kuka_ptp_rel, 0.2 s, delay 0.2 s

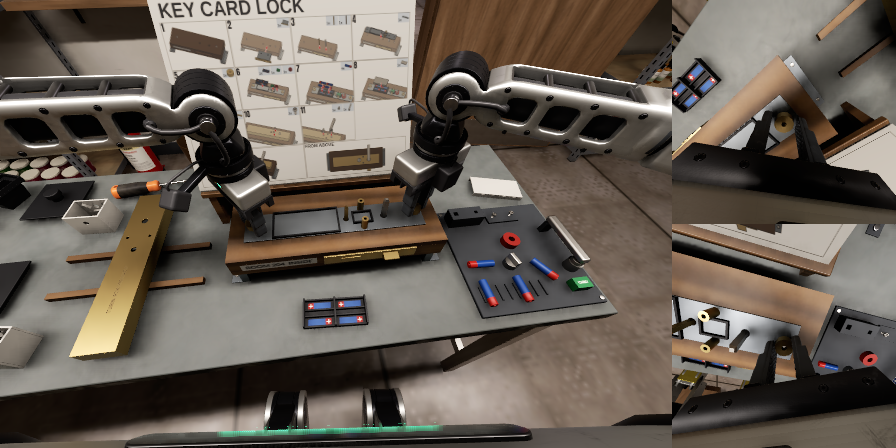R joints 80 41 -85 106 -97 90 -148, 426 -151 110, 0 0 -100, 54 -84 0, 22. L joints 89 41 -97 112 -94 83 -155, 397 137 105, 0 0 -100, 73 68 0, 33. Torso joints 391. Base. Head -1 53. Camera 114 -2 468, 60 -1 -80, -2 -100 0

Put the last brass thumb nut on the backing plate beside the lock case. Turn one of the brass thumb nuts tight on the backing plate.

R: PTP_REL {A1 0.04, A2 0.00, A3 -0.13, A4 -0.03, A5 -0.01, A6 -0.09, A7 24.02}
R: GRIP(0.0)
L: PTP_REL {A1 -0.06, A2 0.08, A3 -0.01, A4 0.00, A5 0.00, A6 -0.01, A7 24.11}
